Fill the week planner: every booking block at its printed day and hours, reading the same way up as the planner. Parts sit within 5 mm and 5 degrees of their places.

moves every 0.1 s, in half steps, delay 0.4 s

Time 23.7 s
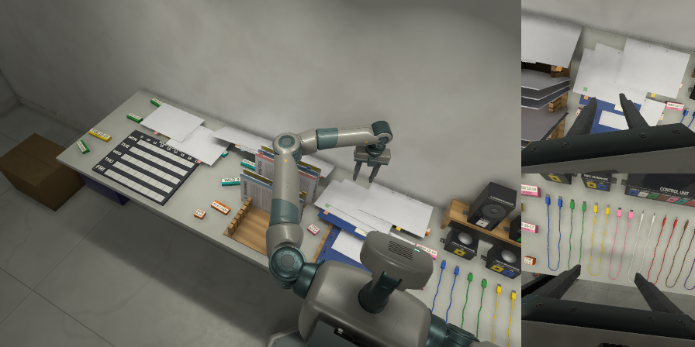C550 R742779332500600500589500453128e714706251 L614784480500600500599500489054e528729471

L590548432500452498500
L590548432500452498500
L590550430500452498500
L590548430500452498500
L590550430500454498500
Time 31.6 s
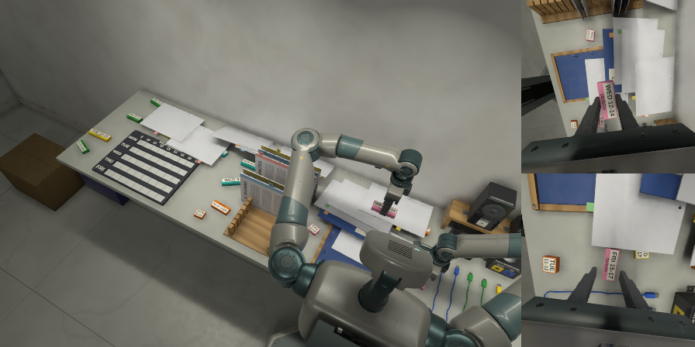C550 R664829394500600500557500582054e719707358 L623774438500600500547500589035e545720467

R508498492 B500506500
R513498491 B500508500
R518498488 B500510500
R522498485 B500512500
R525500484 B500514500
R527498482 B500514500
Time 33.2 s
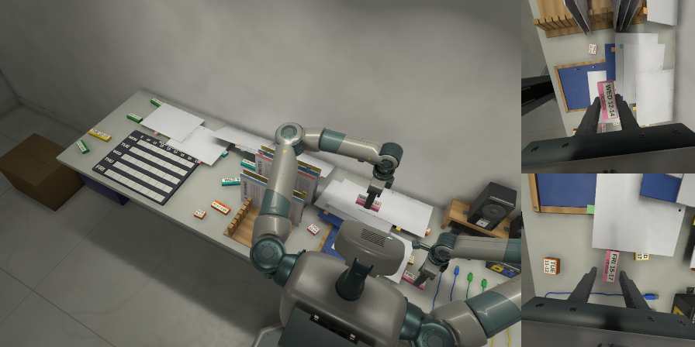C550 R663829394500600500557500582054e711707350 L608774446500600500546500589035e529720475

hold
hold
hold
hold
hold
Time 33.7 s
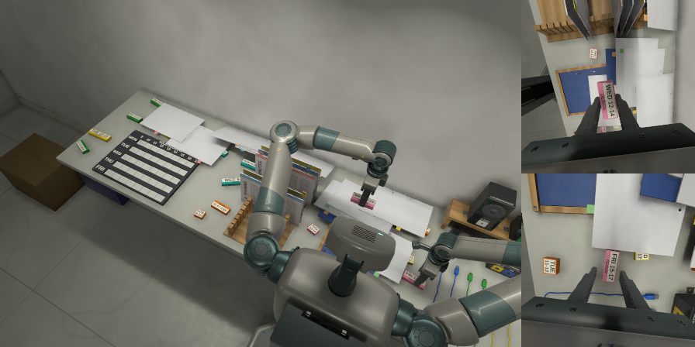C550 R663829394500600500557500582054e710708347 L604774447500600500546500589035e526720477

R495506503
R494516507
R493532511
R493544511
R494544507
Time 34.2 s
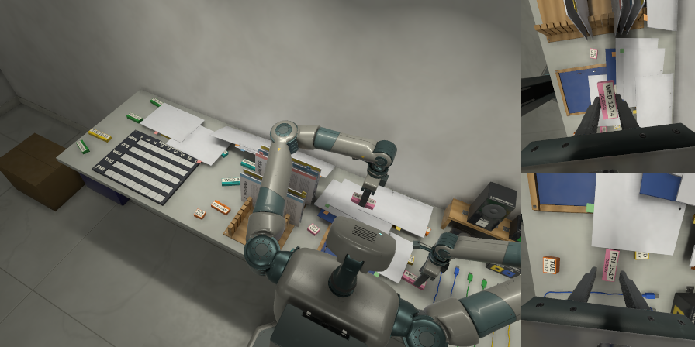C550 R664830394500600500557500582054e710708347 L605774447500600500546500589035e526720477

R497536503
R498520500
hold
hold
hold
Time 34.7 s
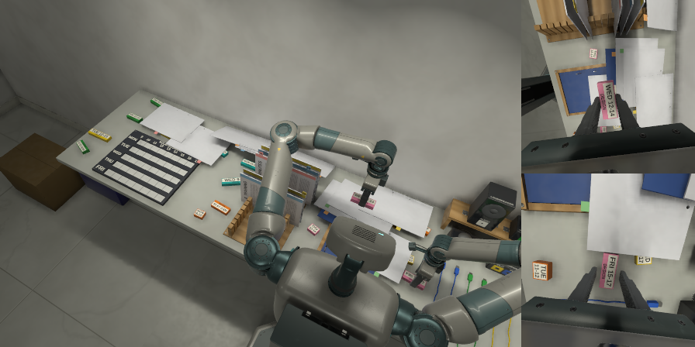C550 R663838396500600500557500582054e709713354 L605774447500600500546500589035e526720477

R496498499500500500460
R498498500500500500460
R498498500500500500460
R498498500500500500490
R498498500500500500490
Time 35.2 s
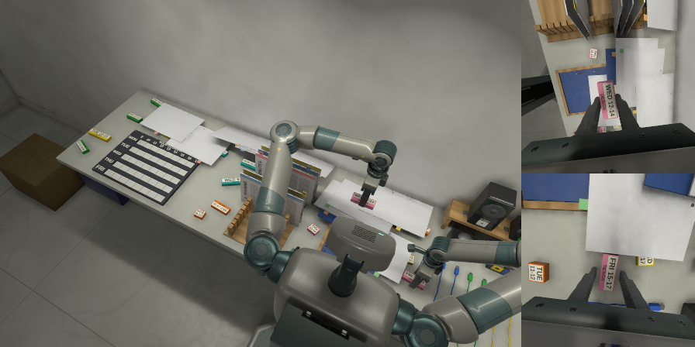C550 R663839396500600500557500582049e709714354 L605774447500600500546500589035e526720477

R498498500500500500490
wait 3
R498490500
R498480500
R496460499
R499442496
R507422489500498500500e498454452
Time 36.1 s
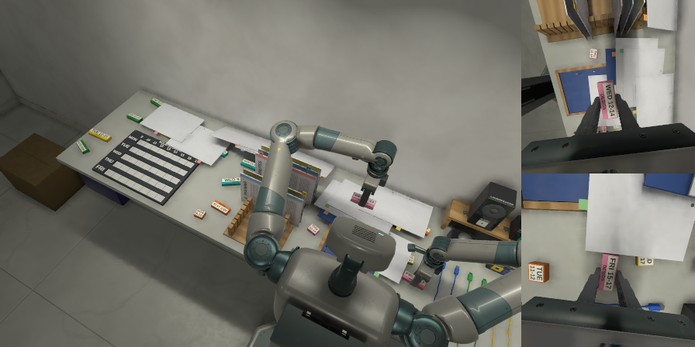C550 R663839396500600500557500582035e709714354 L605774447500600500546500589035e526720477

R518410478e502452426
R535412461500494500500e507460401
R548422448500492500500e509472385
R551440445498492500500e513490386
R546454450498494500500
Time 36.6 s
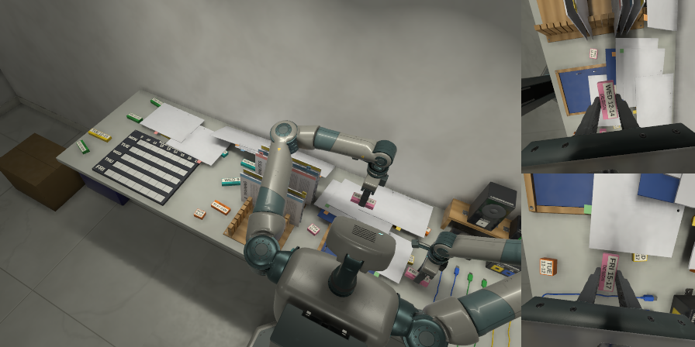C550 R664828395500600500556500583035e709708349 L605774447500600500546500589035e526720477

R534468463
R521480476499496498500
R509488488
hold
hold
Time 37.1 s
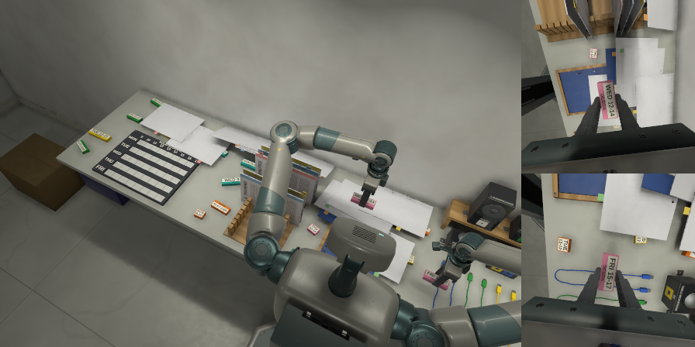C550 R674814385499600500552500585035e712702325 L605774447500600500546500589035e526720477

R499498498
hold
hold
hold
R498496500
R500496498500502500500
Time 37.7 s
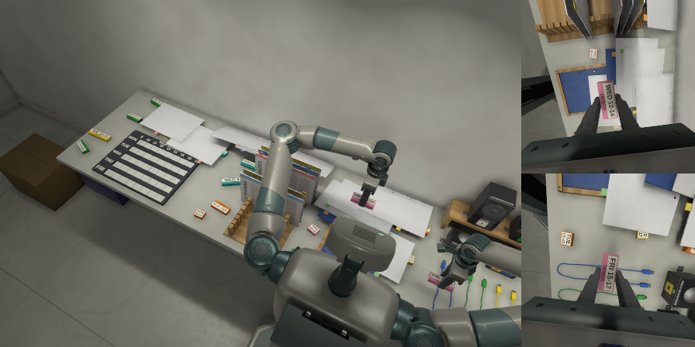C550 R676813383500600500551500586035e712703319 L605774447500600500546500589035e526720477

R505494495
R510492492500504500500
R513490491e500500484
R516488487500504500500e497494481
R518488486500506500500e498496477
R522486485500508500500e497496472
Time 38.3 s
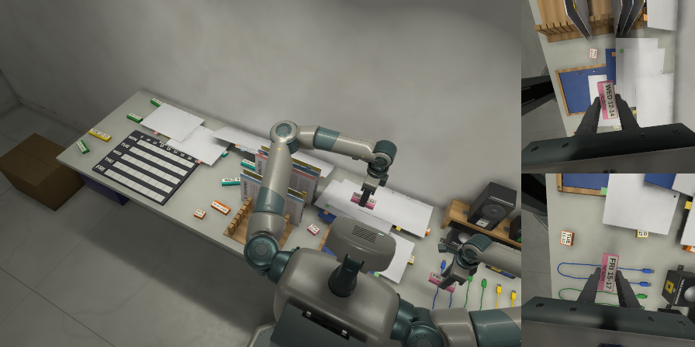C550 R677812383500600500552500585035e712703317 L605774447500600500546500589035e526720477

R525486482500508498500e497498470
R526484480500510498500e496498466
R526484478500510498500e497502464
R529482476500510500500e495502462
R530482473498510500500e493498461
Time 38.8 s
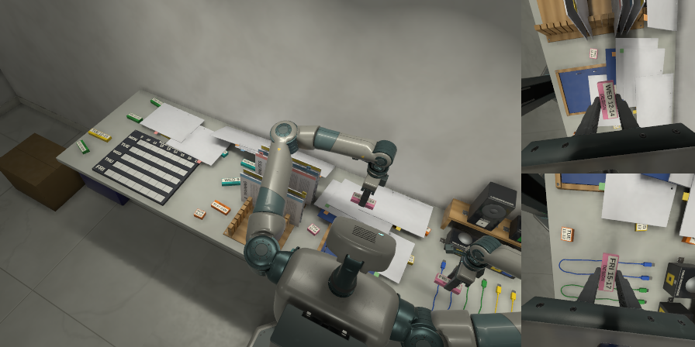C550 R681810381500600500555500583035e712703313 L605774447500600500546500589035e526720477

R530482471498512500500e494500459
R530482471498512500500e494502459
R531482469500512500500e493504457
R529484466500514500500e491506454
R528486464500514498500e491508454
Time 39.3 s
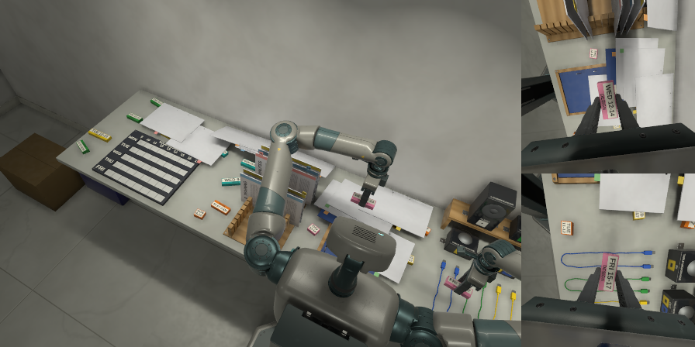C550 R689807375500600500562500578035e711703301 L605774447500600500546500589035e526720477

R526488463499514498500e493512457
R524488463499514498500e493514457
R522490462498514500500e493518457
R520494462500514500500e493528455
R516498463500514500500e497544456
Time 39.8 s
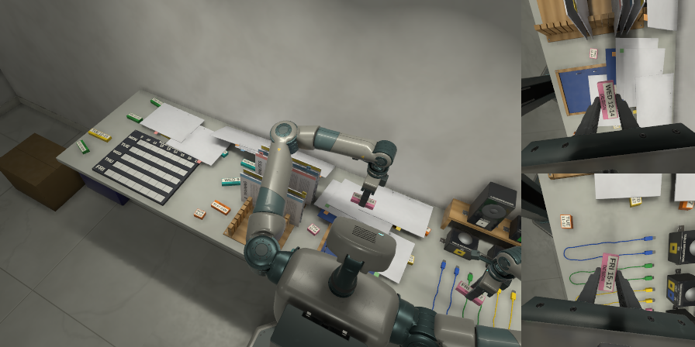C550 R696804368500600500569500572035e709706290 L605774447500600500546500589035e526720477

R511504466500514500500e503568457
R505506472498510500500e510592461
R501508480498508500500e513608472
R497508487e513610481
R494508492e511600488
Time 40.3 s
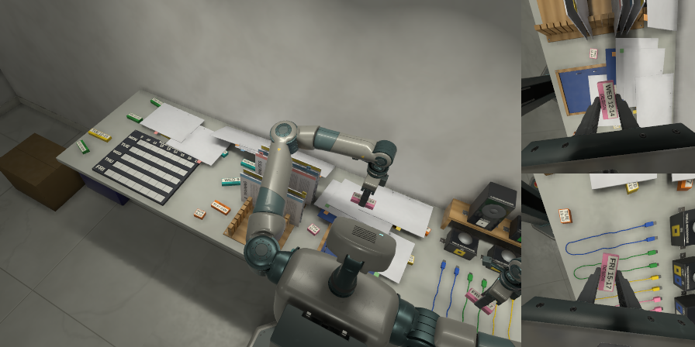C550 R700803361500600501576500565035e708711281 L605774447500600500546500589035e526720477

R493506494e509582498
R492506498e508564502
R492506500e509554506
R489506503e506550510
R486506507e508548510
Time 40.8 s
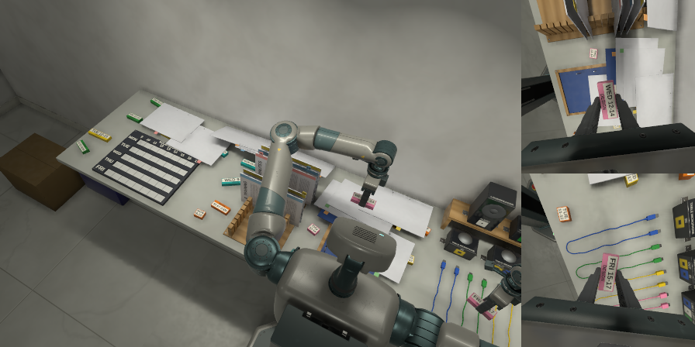C550 R700805358500600500579500561035e710731274 L605774447500600500546500589035e526720477

R485506509500498500500e508542517 Le502502499
R487506511500496500500e510540517
R486506515500494500500e512538524
R483506518500492500500e513534530
R482504520500492498500e512528532
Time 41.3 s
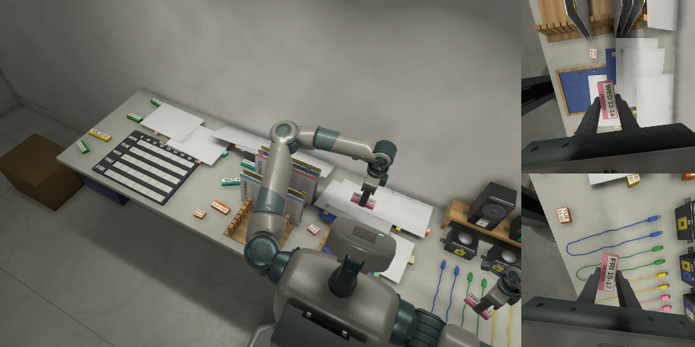C550 R698807359500600500579500561035e711743275 L605774447500600500546500589035e526720477

R481502524500492498500e513524536
R481498524500492500500e513520538
R481496526500490500500e513516536
R481496526500488500500e513510538
R482494528500488500500e513510536
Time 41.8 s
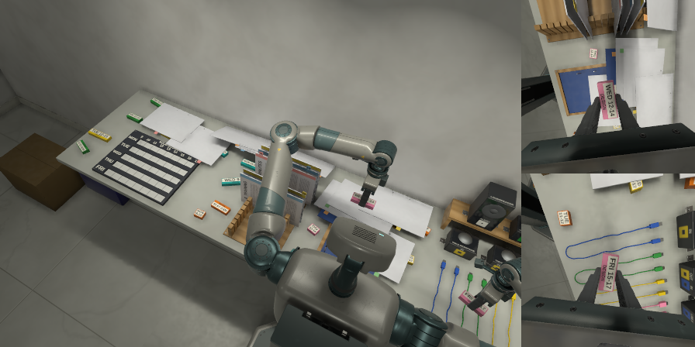C550 R696809363500600500576500565035e713748279 L605774447500600500546500589035e526720477

R482492528500488500500e513506538
R482490528500488500500e512502540
R485488527500486500500e511498536
R485486527502486500500e509494537
R487484526502488500500e508492533
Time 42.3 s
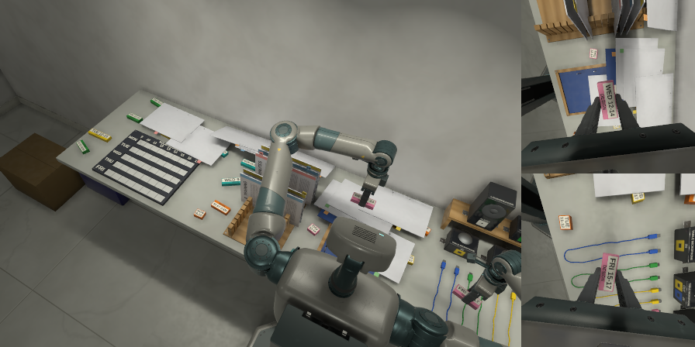C550 R692808369500600500570500571035e716751289 L605774447500600500546500589035e526720477

R487484526500488500500e509490535
R490482524500488500500e509490531
R490482522500488500500e508486533
R491482520500490500500e507484529
R491482518500490498500e506484526
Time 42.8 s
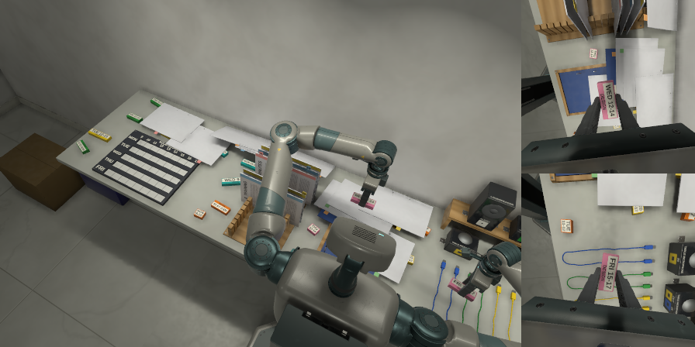C550 R689806375500600500563500578035e718749296 L605774447500600500546500589035e526720477

R494480515500490500500e504482524
R495482513500490500500e503484519
R495482513500492500500e504486517 Le502502500
R497482512500494498500e504488517
R498484510500494498500e504490516
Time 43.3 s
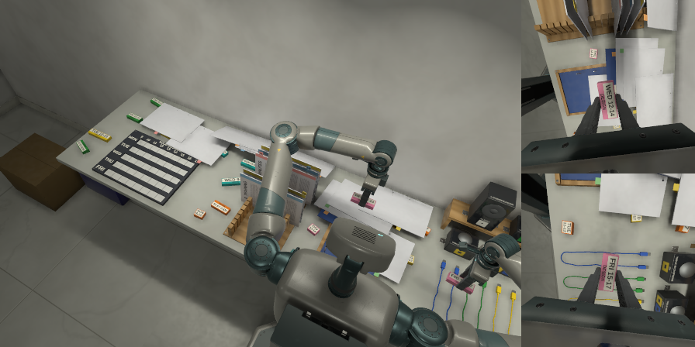C550 R688803379500600500557500582035e719747301 L605774447500600500546500589035e526720476

R498484510500494500500e501488511 Le502504500
R496486507e501488511
R497488505500496500500e502492507
R497490503e501490504
R497492503500498500500
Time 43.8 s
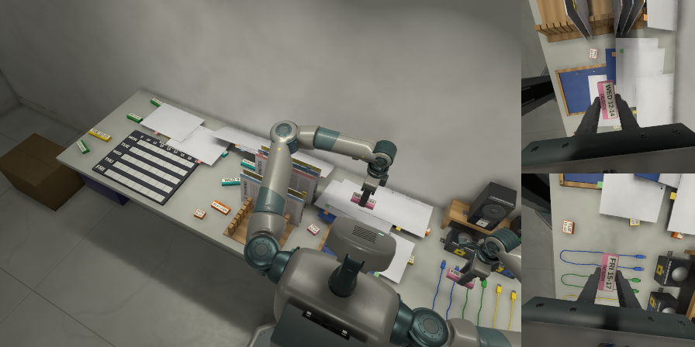C550 R688799382500600500552500586035e719743304 L605774447500600500546500589035e526720477

R498492501500498500500
R498494501
hold
hold
hold
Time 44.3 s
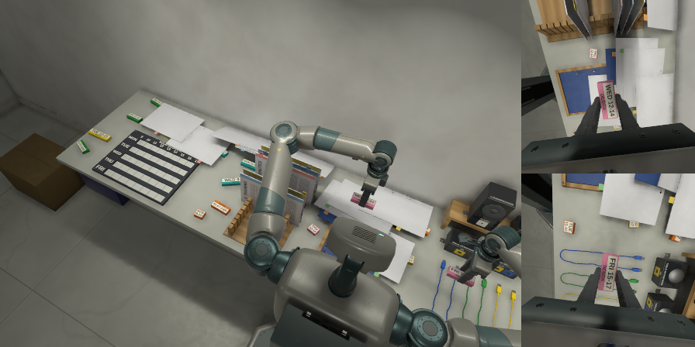C550 R688798383500600500550500587035e719741305 L605774447500600500546500589035e526720477

hold
hold
R496498499
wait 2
R496490499
R496480499
R496462499
R496444499
R498424500
R498410500
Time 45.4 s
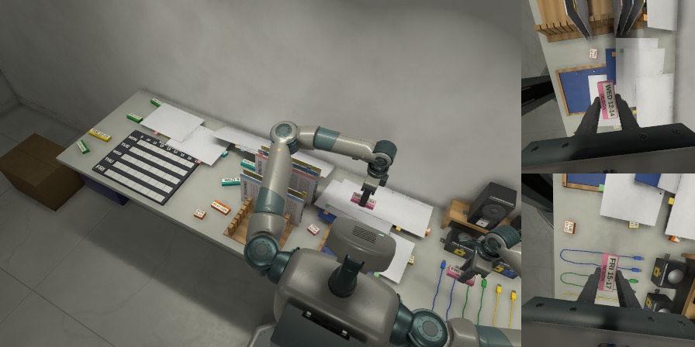C550 R688797383500600500550500587035e719741306 L605774447500600500546500589035e526720477

R496412499
R497422497
R497442497
R499460498
R498478500
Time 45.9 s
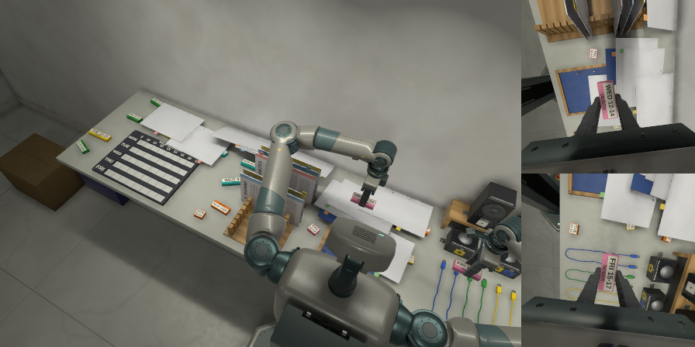C550 R688783383500600500550500587035e719737307 L605774447500600500546500589035e526720477

hold
hold
hold
B500501500
B499504500
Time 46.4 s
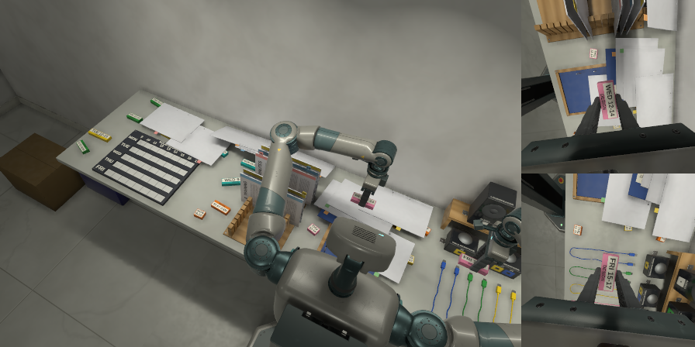C550 R688774383500600500550500587035e719734310 L605774447500600500546500589035e526720477

B499509500
B498514500
B498519500
R494496500 B497523500
B497528499
B496532499
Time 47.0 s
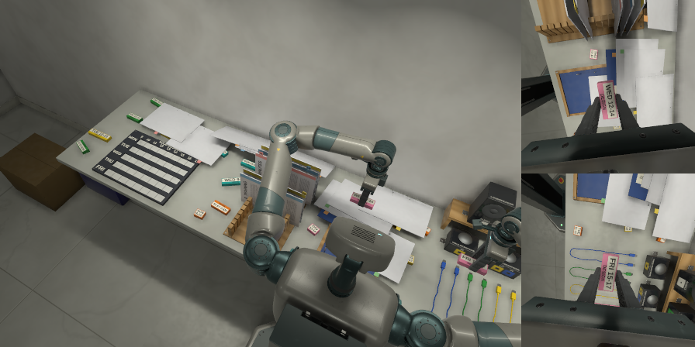C550 R686774384499600500550500587035e716733311 L603774448499600500546500589035e523720478

B495536500
B495540500
B495544499
B494548499
B493551500
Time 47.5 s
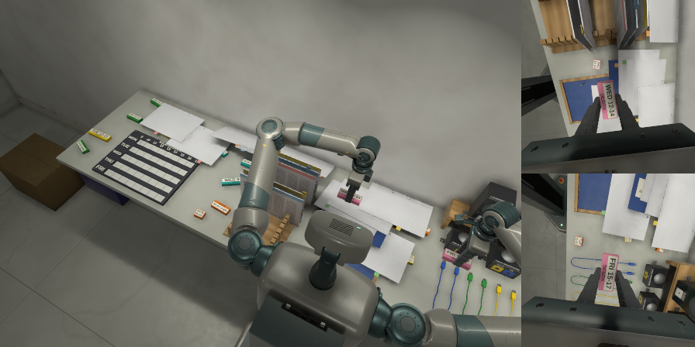C550 R671774389500600500550500587035e701733317 L589774453500600500547500588035e508720484

B493555500
B493558499
B493560499
B492563499
B492566500
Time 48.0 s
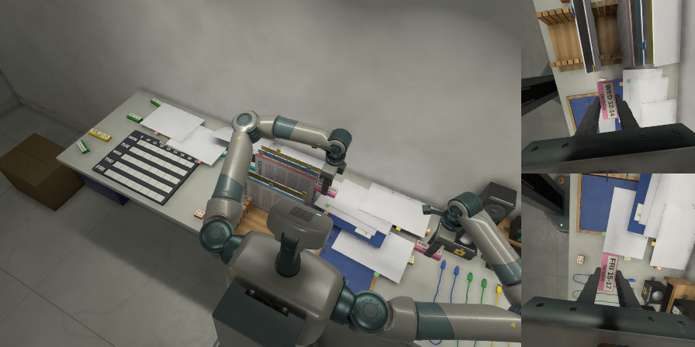C550 R647774398500600500550500587035e675733326 L564774462500600500547500588035e483720493

B491568499
B491569499
B491570499
B491572500
B491573499
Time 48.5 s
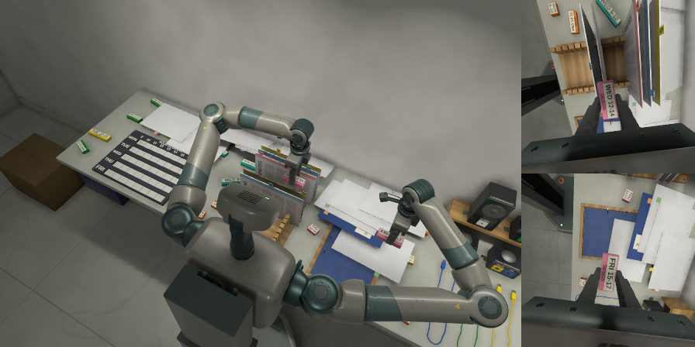C550 R615774410500600500550500587035e642733338 L532774475500600500547500588035e450720506

B491573499
B491574499
B491574499
B491573499
B491572500
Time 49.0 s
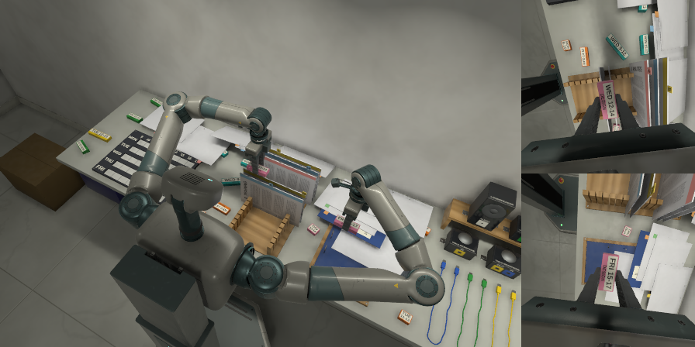C550 R581774422500600500550500586035e612734349 L499774487500600500547500588035e421720517

B491572500
B491571499
B491569499
B491567499
B492565499
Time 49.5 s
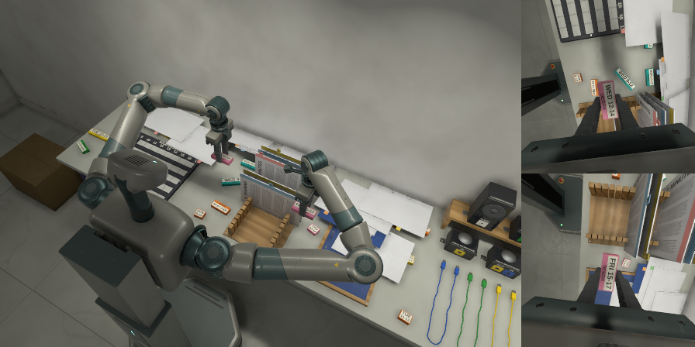C550 R544774437500600500551500586035e574734363 L462774502500600500547500588035e384720532

B492563499
B492560500
B493557500
B494554499
B494551499
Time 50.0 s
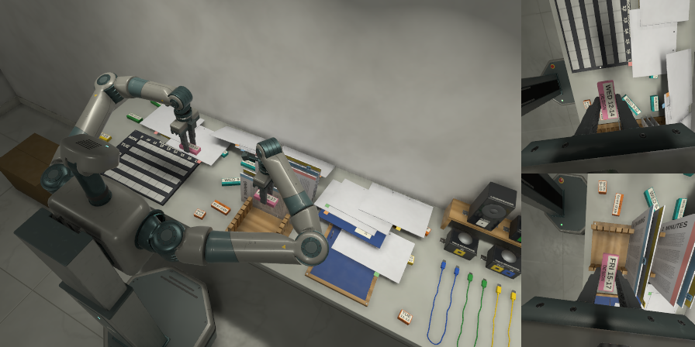C550 R505774451500600500551500586035e532734378 L423774516500600500548500588035e342720548

B494548499
B494544500
B495539500
B495535500
B496531499
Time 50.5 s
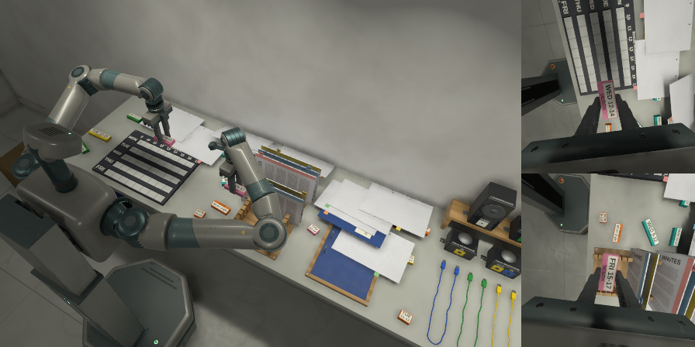C550 R479774461500600500551500586035e510734387 L398774527500600500548500588035e320720557

B497527499
B498523500
B498518500
B498513500
B499508500
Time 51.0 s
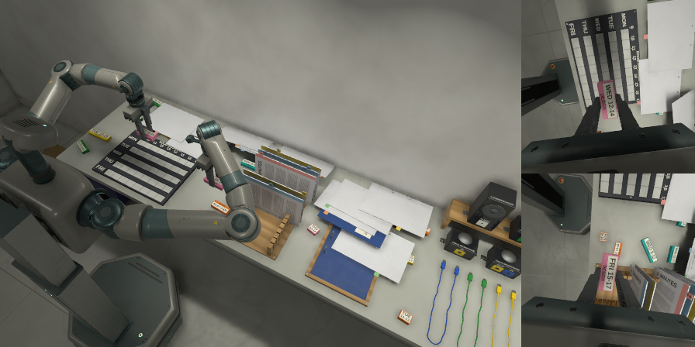C550 R458774469500600500551500586035e487734395 L377774535500600500548500588035e298720566

B499504500
hold
hold
hold
hold
